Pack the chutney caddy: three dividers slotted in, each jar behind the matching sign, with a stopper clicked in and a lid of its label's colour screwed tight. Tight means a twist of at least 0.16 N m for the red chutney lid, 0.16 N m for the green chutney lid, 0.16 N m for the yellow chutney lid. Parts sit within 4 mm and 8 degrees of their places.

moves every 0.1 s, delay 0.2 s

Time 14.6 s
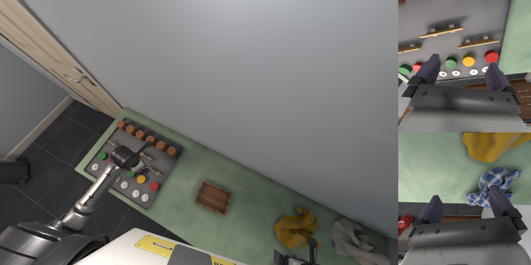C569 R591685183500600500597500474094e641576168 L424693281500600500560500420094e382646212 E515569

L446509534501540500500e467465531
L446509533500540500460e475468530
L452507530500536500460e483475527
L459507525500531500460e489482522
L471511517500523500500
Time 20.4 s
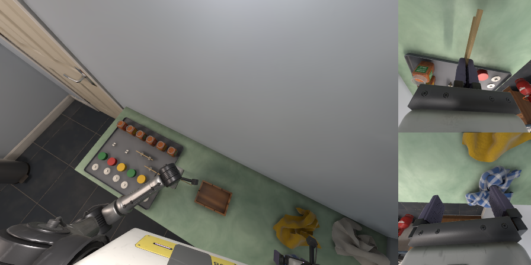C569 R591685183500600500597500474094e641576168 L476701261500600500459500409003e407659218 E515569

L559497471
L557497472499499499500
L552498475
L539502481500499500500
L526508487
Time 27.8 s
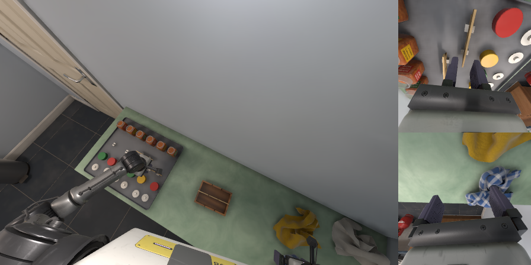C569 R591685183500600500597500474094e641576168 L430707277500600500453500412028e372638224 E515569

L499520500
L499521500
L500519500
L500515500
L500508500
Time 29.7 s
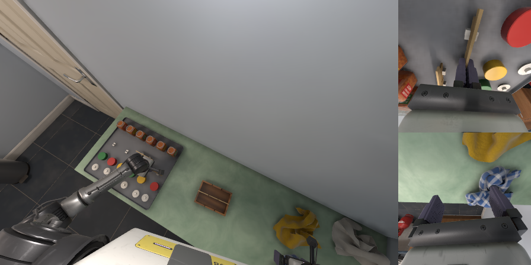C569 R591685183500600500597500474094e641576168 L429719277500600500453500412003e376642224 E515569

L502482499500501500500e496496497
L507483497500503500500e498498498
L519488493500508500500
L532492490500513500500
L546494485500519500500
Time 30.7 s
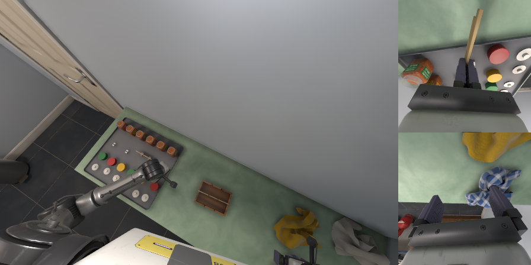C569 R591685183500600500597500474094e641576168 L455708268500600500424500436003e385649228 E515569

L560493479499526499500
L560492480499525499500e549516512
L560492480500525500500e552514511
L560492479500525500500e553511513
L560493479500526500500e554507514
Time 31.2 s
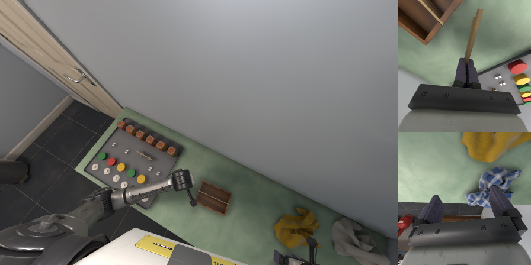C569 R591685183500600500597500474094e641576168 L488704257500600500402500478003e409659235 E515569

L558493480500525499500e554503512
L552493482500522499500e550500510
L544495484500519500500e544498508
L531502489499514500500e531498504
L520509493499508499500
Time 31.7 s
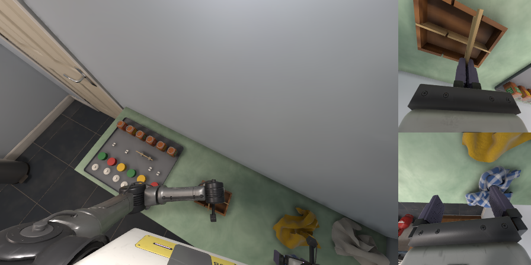C569 R591685183500600500597500474094e641577168 L519701246500600500403500525003e438663242 E515569

L508513497500504499500
L502512499
L500507500
L500503500
L500502500
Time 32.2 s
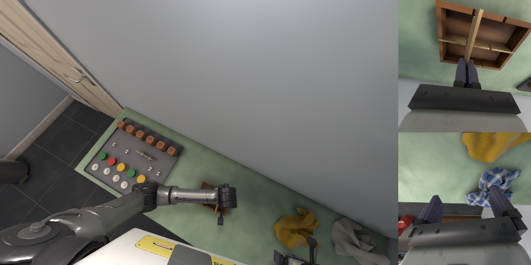C569 R591685183500600500597500474094e641576168 L529705242501600500408501539003e447662243 E515569

hold
hold
hold
L500501500
L499503501
L499504501
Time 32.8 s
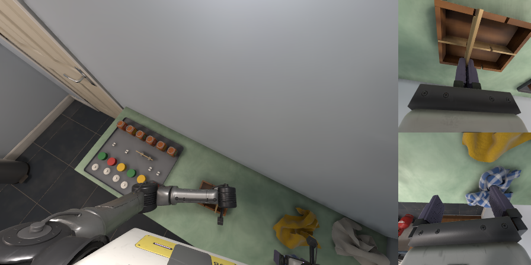C569 R591685183500600500597500474094e641576168 L529706242501600500408501539003e447662243 E515569

L500505501
L500505500
L500505500
L500505500
L500505500
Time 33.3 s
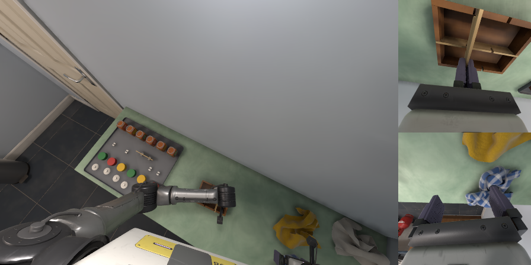C569 R591685183500600500597500474094e641576168 L529708243501600500408501539003e447662243 E515569

L500505500
L500505500
L500505500
L500505500
L500505500
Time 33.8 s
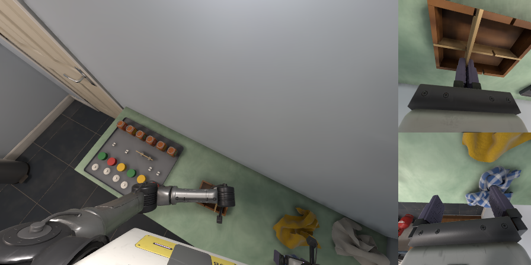C569 R591685183500600500597500474094e641576168 L529711243501600500408501539003e447662243 E515569

L500505500
L500505500
L500505500
L500505500
L500506500
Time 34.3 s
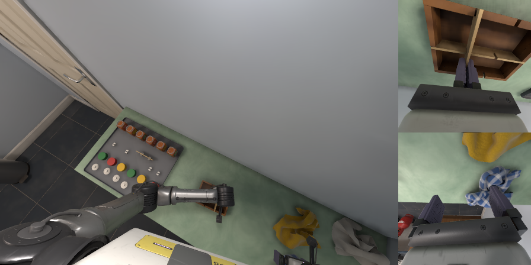C569 R591685183500600500597500474094e641576168 L529714243501600500408501539003e447662242 E515569

L500505500
L500506500
L500505500
L500505500
L500504500
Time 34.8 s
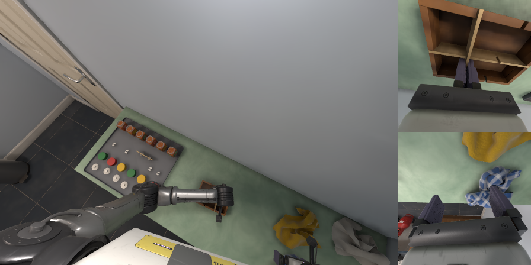C569 R591685183500600500597500474094e641576168 L529717243501600500408501539003e447662242 E515569

hold
hold
L500500500500500500512
hold
hold
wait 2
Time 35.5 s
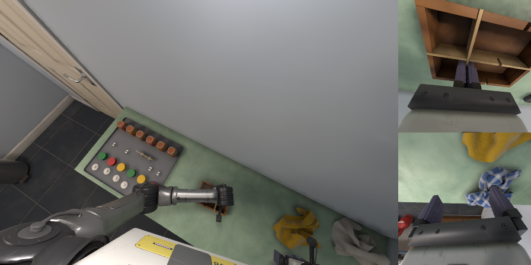C569 R591685183500600500597500474094e641576168 L529718243500600500408501539005e448662242 E515569

hold
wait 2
L500493500
L499485501
L494480503500498501500
L488480506500495501500
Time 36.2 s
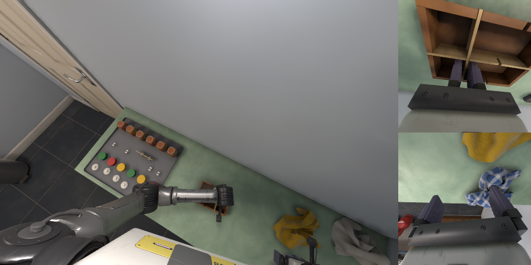C569 R591685183500600500597500474094e641576168 L529717242501600500408501539015e447662242 E515569

L475486512500491500500
L461494519500486500500e462502497
L449497524500482500500
L444497527500479500513
L442496529500478501500
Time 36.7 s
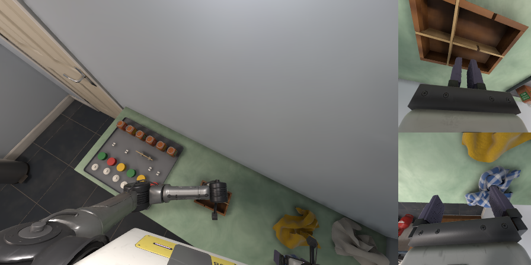C569 R591685183500600500597500474094e641576168 L518709248500600500403500526015e437662243 E515569

L442496529500478501500
L441497528500478500500e450488493
L441496528500479500500e452486491
L442496528500479500500e455483493
L443496529500478501500e458481495
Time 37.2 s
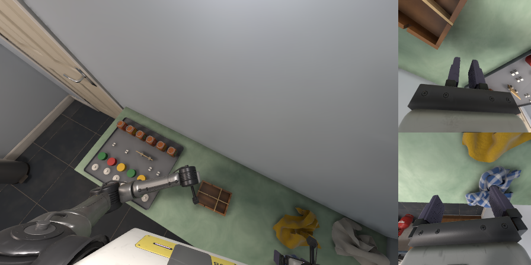C569 R591685183500600500597500474094e641576168 L487706263500600500401500486026e409658241 E515569

L442496529500478501500e460480495
L442496528500479500500e462479495
L442496528500479500500e464477495
L442496529500478500500e468476496
L442496529501478501500e471477497
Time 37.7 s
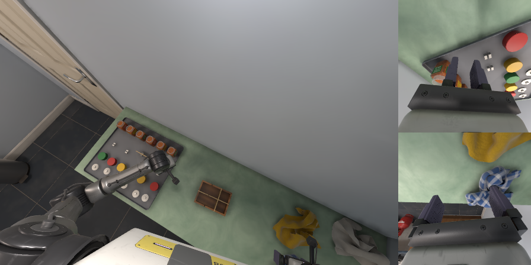C569 R591685183500600500597500474094e641576168 L456704279500600500415500448028e386648238 E515569

L443496528500479501500e474478497
L447496526500480500500e479480498
L453497523500483500500e484483499
L466504516500487500500
L479510510500492500500
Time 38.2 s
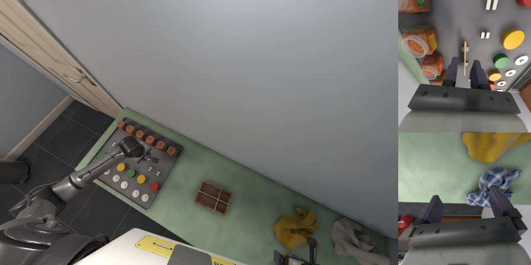C569 R591685183500600500597500474094e641576168 L425702294500600500442500418028e371636236 E515569

L490513505
L497512502501499501500
L500509500
L501505500500500500500
hold
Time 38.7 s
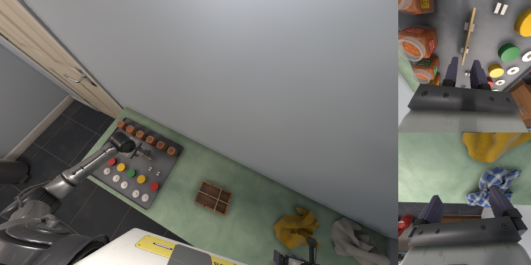C569 R591686183500600500597500474094e641577168 L414707299500600500454500411028e370635236 E515569

hold
hold
L500507499
L500514499
L500519500
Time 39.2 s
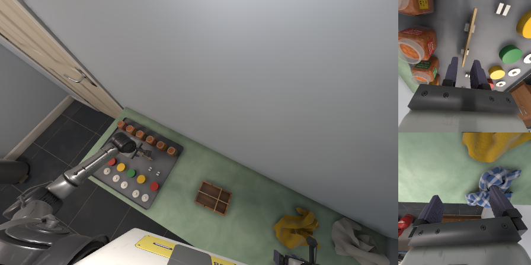C569 R591686183500600500597500474094e641577168 L414708299500600500454500411028e370635236 E515569

L500521500
L500519500
L500514500
L500507500
hold
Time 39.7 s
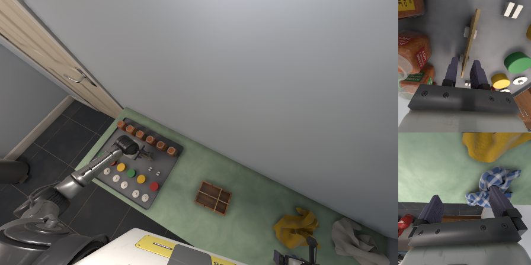C569 R591686183500600500597500474094e641577168 L414717299500600500454500411028e374639236 E515569

L500500500
L500500500500500500472
hold
hold
hold
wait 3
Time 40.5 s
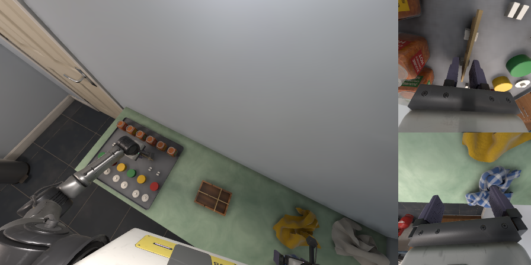C569 R591686183500600500597500474094e641577168 L414719299500600500454500411020e374639236 E515569

hold
hold
hold
L500493500
L500486500
L503482499500502500500
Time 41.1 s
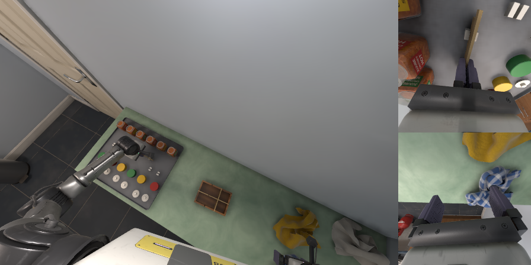C569 R591686183500600500597500474094e641577168 L414719299500600500454500411003e374639236 E515569

L509483496500504500500
L521488489500509500500e501502498
L534493482500514500500e507508498
L548495476500519500500e512512500
L556493473500523500500e517514503
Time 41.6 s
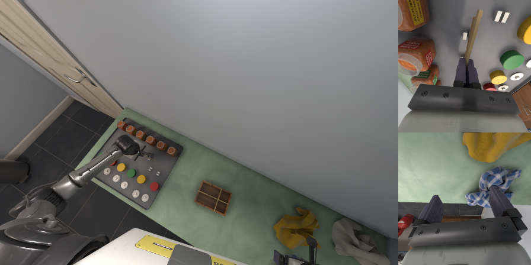C569 R590686183500600500597500474094e641577168 L419711297500600500448500415003e372637236 E515569

L559493472500525500500e521517504
L559493471500525500500e525518505
L559493470499525500500e529520506
L559493471499524499500
L559493471500524499500
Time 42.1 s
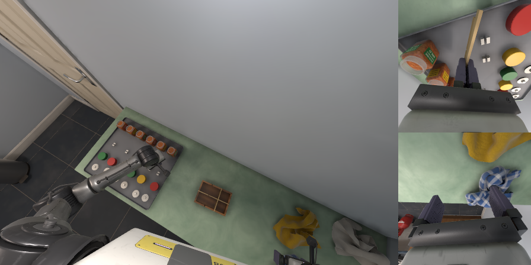C569 R591685183500600500597500474094e641576168 L448707282500600501417500444003e382645237 E515569

L559493471500525500500
L559493470500525500500e544519508
L559493471500524500500e547517507
L559493470499524500500e550514508
L559493471499525500500e552511509
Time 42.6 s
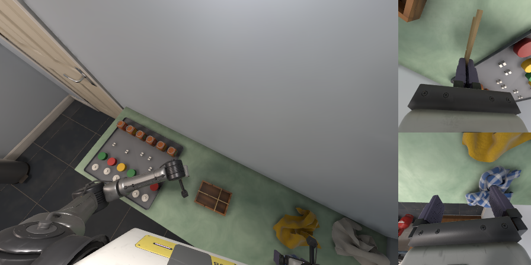C569 R591685183500600500597500474094e641576168 L480704266500600501401500487003e402656242 E515569

L555494473500523499500e550509507
L549495476500520499500e546506506
L536500481500515500500e535502503
L524506488500510500500
L511512494499505500500
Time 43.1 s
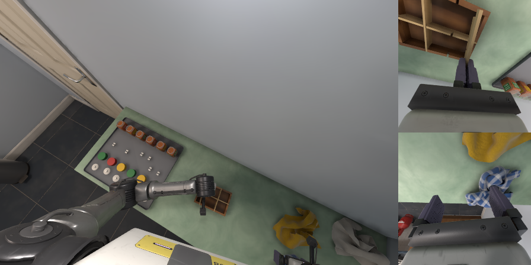C569 R591685183500600500597500474094e641576168 L510700251500600500405500530003e429661245 E515569

L503513499
L500509501500500499500
L499505500
hold
hold
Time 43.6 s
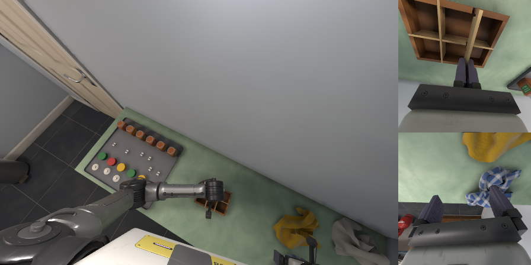C569 R591686183500600500597500474094e641577168 L517705248500600500408500539003e435662246 E515569

hold
L500501500
L500503500
L500505500
L500505499
L500505499
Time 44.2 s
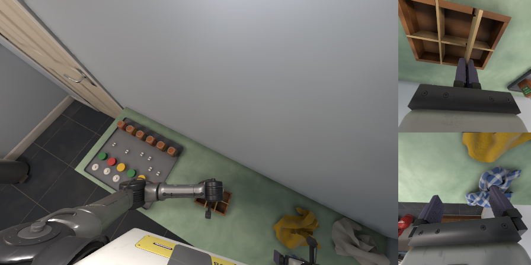C569 R591686183500600500597500474094e641577168 L516707248500600500408500539003e435662245 E515569

L500505500
L500505500
L500505500
L500505500
L500505500
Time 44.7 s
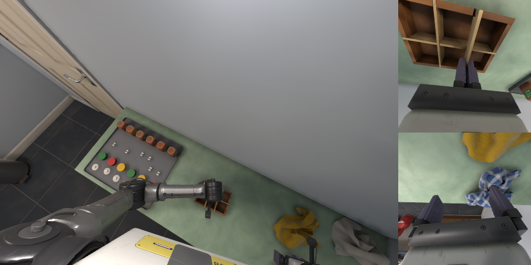C569 R591686183500600500597500474094e641576168 L516710248500600500408500539003e435662245 E515569

L500505500
L500505500
L500505500
L500505500
L501505500
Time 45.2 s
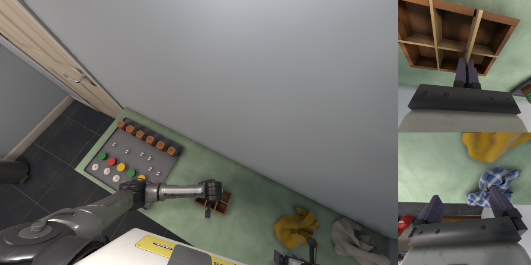C569 R591686183500600500597500474094e641577168 L516713248500600500408500539003e435662245 E515569

L501505500
L500505500
L499505500
L500506500
L500506500
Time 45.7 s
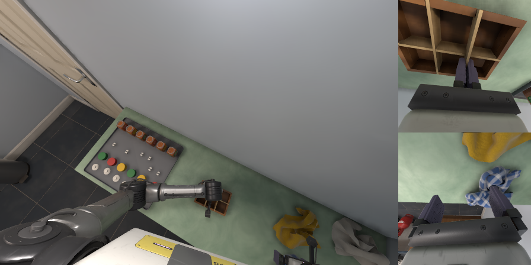C569 R591686183500600500597500474094e641577168 L516715248500600500408500539003e435662245 E515569

L500505500
L500505500
L500504500
hold
L500500500
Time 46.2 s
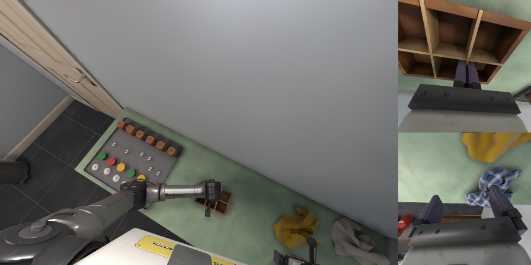C569 R591686183500600500597500474094e641577168 L516718248500600500408500539003e435662244 E515569

hold
hold
hold
hold
hold
L500500500500500500512
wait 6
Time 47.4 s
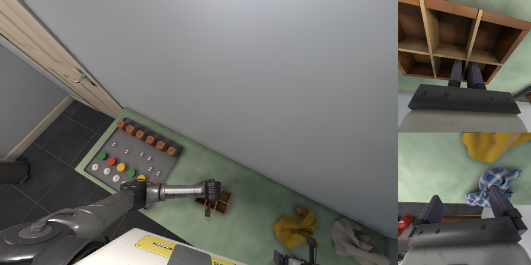C569 R591686183500600500597500474094e641577168 L516718248500600500408500539015e435662244 E515569

hold
L500492500
L499484500500499500500
L493480500500496500500
L485481499500493500500
L470488496500485501500
L456495495500477501500
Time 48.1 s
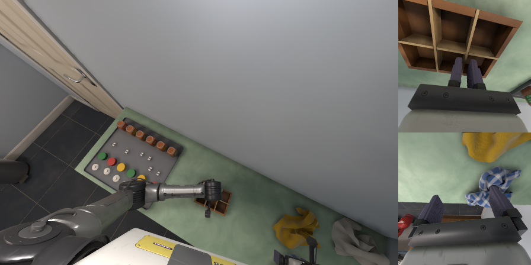C569 R591685183500600500597500474094e641576168 L515712248501600500407501537015e434662245 E515569

L443499493500471500500e446496471
L435499493500467500515e439491465
L432498493500465500500e438484464
L433498493500464500500
L433498493500464501500
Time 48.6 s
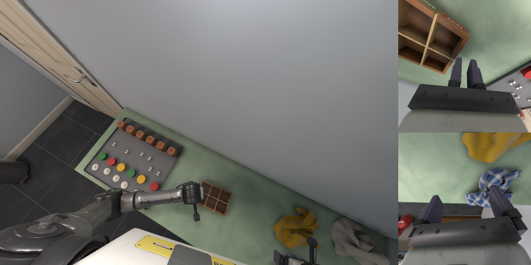C569 R591686183500600500597500474094e641576168 L487708245500600500401500487016e403658229 E515569

L432498493500465501500
L432498493500465501500
L434498493500466500500e451458473
L438498494500468500500e457457476
L445499494500471501500e465459483
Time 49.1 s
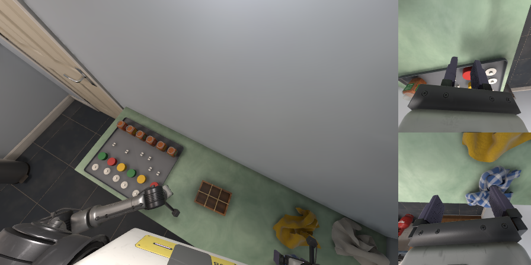C569 R591686183500600500597500474094e641576168 L454707241500600500426500433030e378644216 E515569

L458504496500478501500
L472509497500485500500
L487513498501492500500
L496514499
L500510500
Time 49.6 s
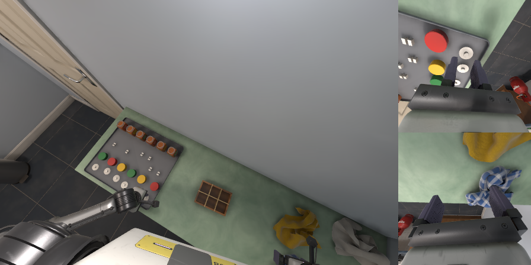C569 R591686183500600500597500474094e641577168 L427709239500600500466500406030e362625207 E515569

L500505501
hold
hold
hold
L500505500
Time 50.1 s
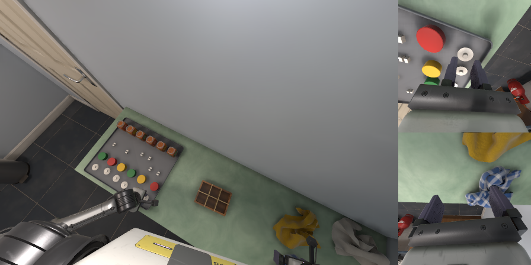C569 R591686183500600500597500474094e641577168 L427713239500600500467500406030e363626207 E515569

L500510499
L500515499499500500500
L499518500
L499516500
L500512499
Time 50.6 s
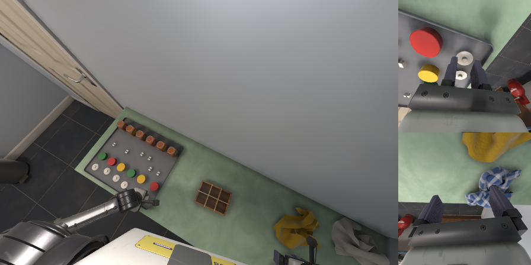C569 R591686183500600500597500474094e641577168 L426718238500600500467500406030e364628207 E515569

L500506500
hold
hold
L500500500500500500470
hold
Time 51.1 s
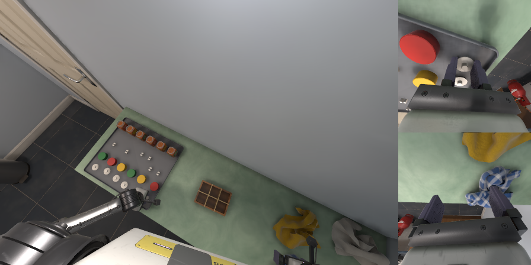C569 R591686183500600500597500474094e641577168 L426722238500600500467500406030e366631207 E515569

L500500500
hold
hold
hold
hold
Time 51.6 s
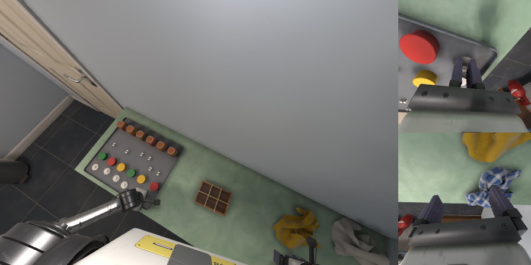C569 R591686183500600500597500474094e641577168 L426722238500600500467500406012e366631207 E515569

hold
L500493500
L501485502500499500500
L504479510501494500500
L511476520501488500500
L519477533500480500500e514517501
L525479545500473500500e526530504
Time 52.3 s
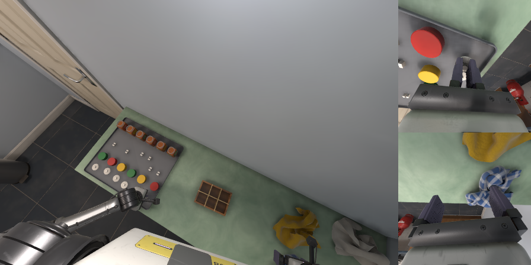C569 R590686183500600500597500474094e641577168 L427716240500600500470500404012e365629207 E515569

L529480552500469500500e535537509
L530479554500467500500e542539515
L530479555500467500500e547538520
L529480555500467500500e551536526
L529480554500468500500e554532530
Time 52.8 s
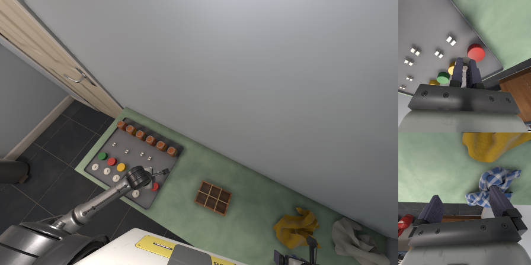C569 R591685183500600500597500474094e641576168 L440704264500600500520500402012e379644211 E515569

L529479553500468500500
L526481548500471500500
L522485541501476500500
L515495528501483500500
L510504517500489500500
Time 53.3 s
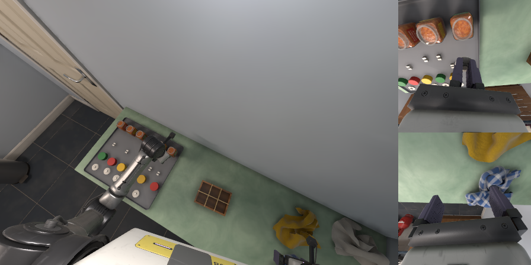C569 R591685183500600500597500474094e641577168 L456693293500600499572499431012e408660228 E515569

L504510508500495500500
L501512503
L500509500
L500504499
L500502500
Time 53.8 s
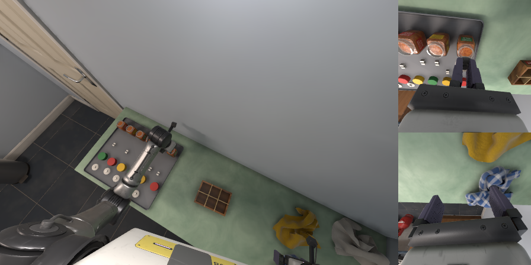C569 R591686183500600500597500474094e641577168 L460695302500600500584500445012e417662234 E515569

hold
hold
hold
L501507499
L502514499
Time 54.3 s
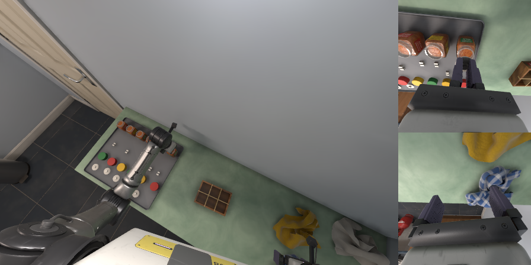C569 R591686183500600500597500474094e641577168 L460697302500600500583500445012e417662233 E515569

L502516499
L501516499
L500513500
L500511500
L500509500
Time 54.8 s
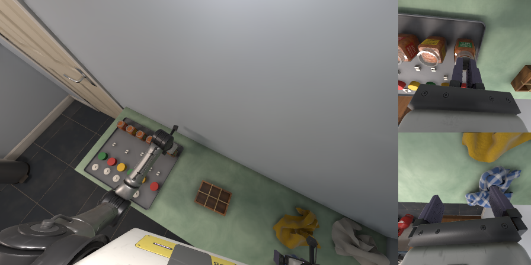C569 R591686183500600500597500474094e641577168 L461704301500600500583500445012e417662232 E515569

L500511500
hold
hold
hold
L500504500
L500500500500499500510
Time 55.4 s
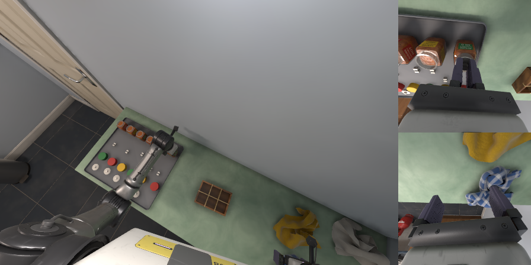C569 R590686183500600500597500474094e641577168 L461706301500600500583500445012e418662232 E515569

L500499500500500500508
hold
L500499500
hold
hold
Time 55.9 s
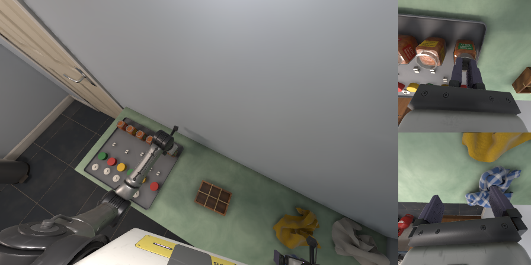C569 R591685183500600500597500474094e641576168 L461705301500600500583500445018e418662232 E515569

hold
hold
L500492500500499500500
L498485499500498500500
L490485495500494500500
L479490489500488500500
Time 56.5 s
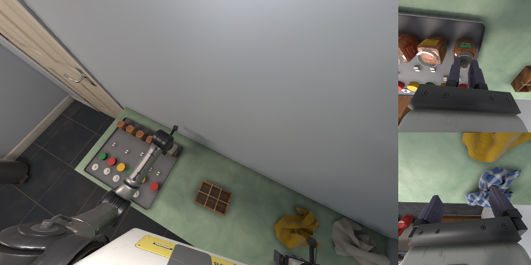C569 R591685183500600500597500474094e641576168 L461703301500600500584500446020e417662232 E515569

L465495481500479500500
L454500475500472501500
L446504471500467501500
L442506470500465500540e495494450
L441507469500464500500
